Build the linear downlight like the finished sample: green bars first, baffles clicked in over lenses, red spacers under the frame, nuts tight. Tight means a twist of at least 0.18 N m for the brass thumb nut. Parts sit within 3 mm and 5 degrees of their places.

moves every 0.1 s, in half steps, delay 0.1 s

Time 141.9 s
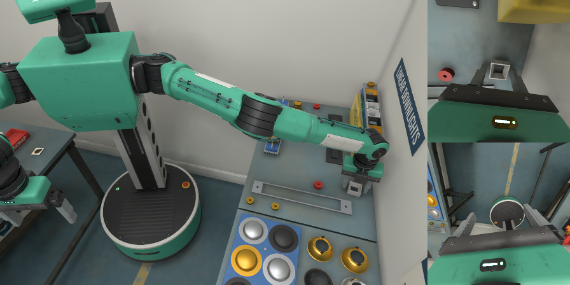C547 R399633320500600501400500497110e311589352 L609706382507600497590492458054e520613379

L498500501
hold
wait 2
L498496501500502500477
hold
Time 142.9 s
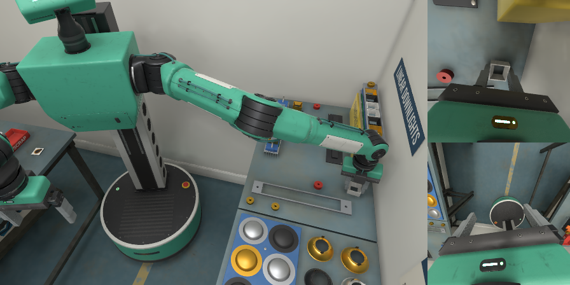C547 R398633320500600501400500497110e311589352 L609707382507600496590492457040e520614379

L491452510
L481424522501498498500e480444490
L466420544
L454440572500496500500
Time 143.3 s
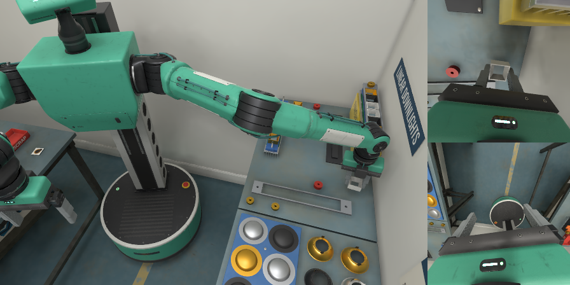C547 R399633320500600501400500497110e311589352 L608698384508600496590491457039e517607378

L446468593
L444488600500496500500e490458505
L443496604500496500500e497462512
L441498604502496501500e500466515
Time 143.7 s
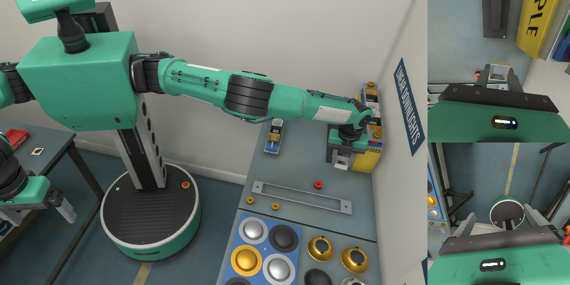C547 R398633320500600501400500497110e311589352 L598690401509600496591491459039e513595378

L441498604502496501500e503470518
L441498602500496500500e508474521
L441498604500496500500e512476524
L441498602502496501500e515478527
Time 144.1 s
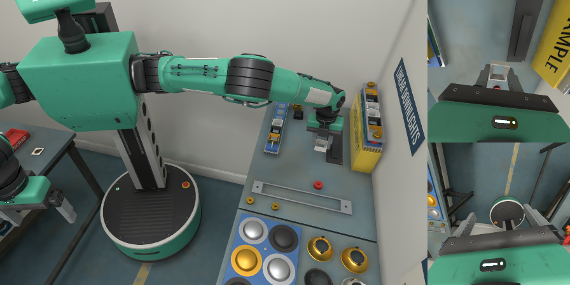C547 R398633320500600501400500497110e311589352 L586690422509600496592491462039e514587382

L441498602502496501500e520482533
L441496602500496500500e523486536
L441498604500494500500e526490539
L443498602e528494539
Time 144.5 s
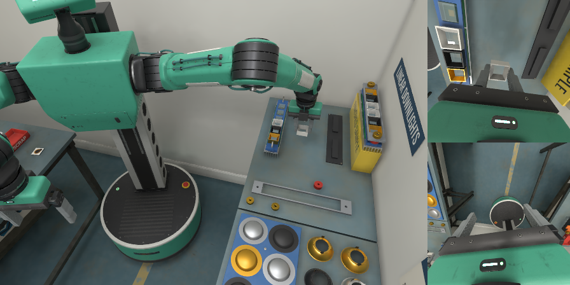C547 R398633320500600501400500497110e311589352 L574690443509600497593491464039e518582389

L444500600502496501500e530498542
L445504597500496500500e533506543
L454510580500496500500e531512538
L470514554e523512528
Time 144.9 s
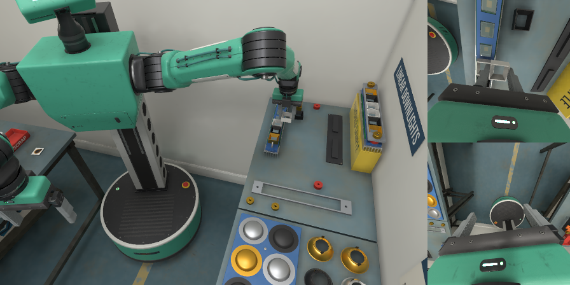C547 R398633320500600501400500497110e311589352 L562691464509600497594491467039e524581398

L484512527
L493506510
hold
L498498501
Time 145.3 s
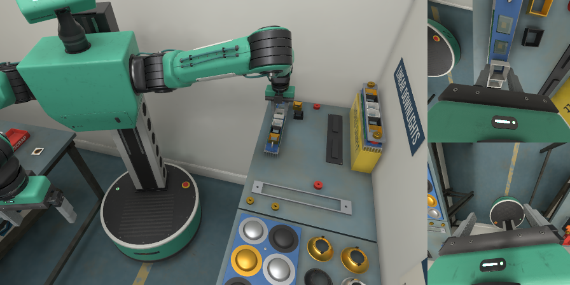C547 R399633320500600501400500497110e311589352 L558694471509600497594491468039e528583403

hold
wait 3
L498506501499500502500
L498514501501500504500
L499518502500500506500
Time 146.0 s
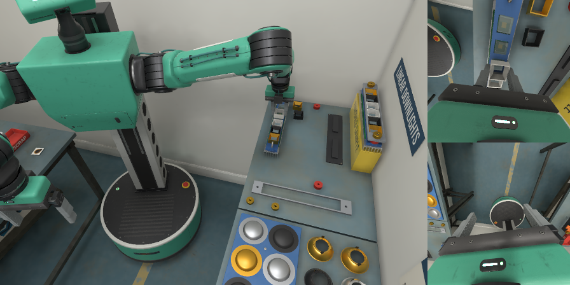C547 R399633320500600501400500497110e311589352 L558694471509600497594491468039e528583403

L499518502
L499516502
L498514501
L497514503
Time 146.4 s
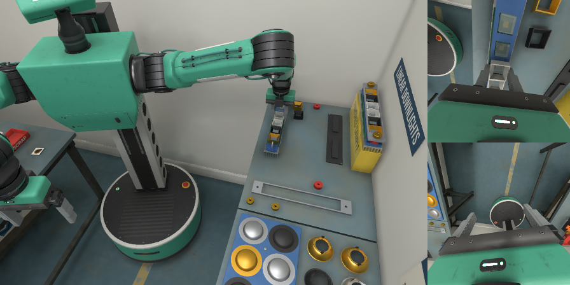C547 R399633320500600501400500497110e311589352 L558698471505600497595494468039e530586404

L498518501
L498524501
L498530501
L498530501
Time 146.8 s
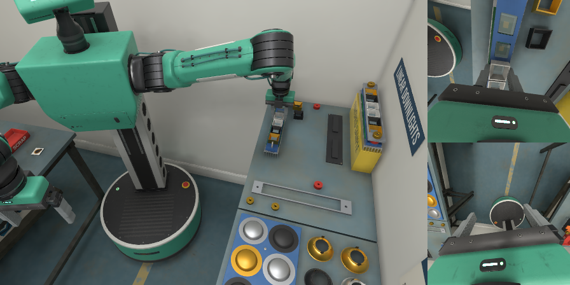C547 R398633320500600501400500497110e311589352 L558699471506600498595493468039e530586405

hold
hold
hold
L498516501
L498504501498500499511
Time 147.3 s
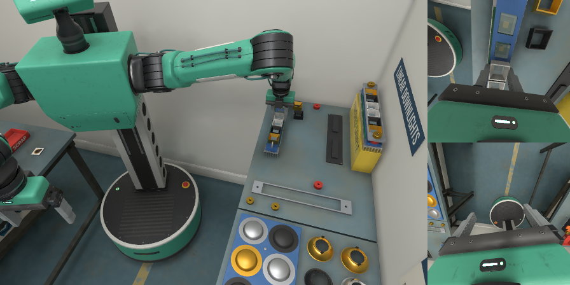C547 R398633320500600501400500497110e311589352 L558699471505600498595494468039e530587405

L498502501
hold
L495492503500500500500
L496490501
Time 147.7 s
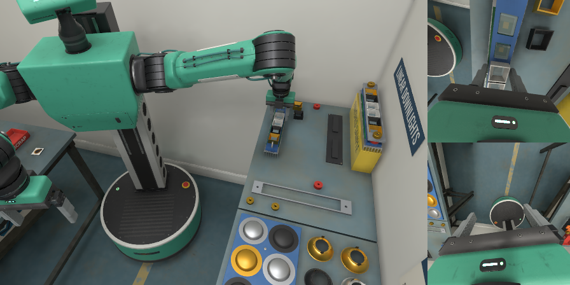C547 R399632320500600501400500497110e311590352 L558700471505600497595494468050e530587405

L498482501
L501468504
L517446513500498500500
L535434523501494502503
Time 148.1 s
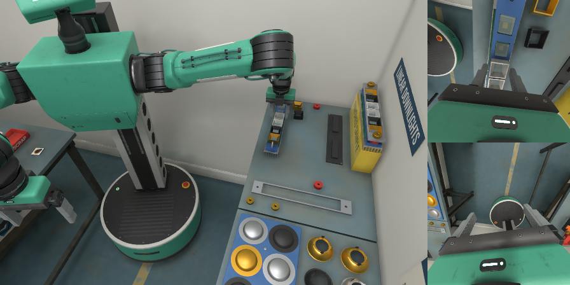C547 R399633320500600501400500497110e311589352 L558695471505600497595494468050e529585404

L565452535503490505500
L588484542502488507500
L590520543502490507500e542542550
L577542537501492504500e541544553
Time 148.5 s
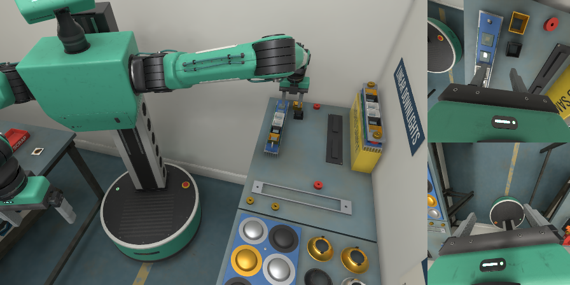C547 R398633320500600501400500497110e311589352 L573688478501600500597499475053e532589405

L549546525
L523536513
L507518504
hold
